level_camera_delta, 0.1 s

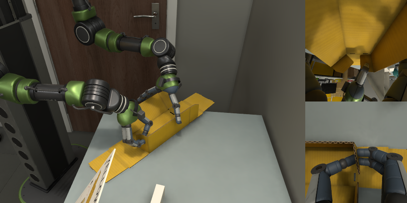R -38 612 576, 39 87 -29, -66 5 -75, 0, tips 0 -5 126, 12 9 129, -12 10 131. L 12 589 704, -32 87 -38, 68 -7 -73, 126, tips 0 100 129, 12 -102 129, -12 -101 130. Base. Camera 1476, -1 61 80, 100 1 0

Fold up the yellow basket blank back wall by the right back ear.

R499507501502500501500t500515489i500484491m500482487 L488493519489501489500t500501499i500500500m500498499 B500500500
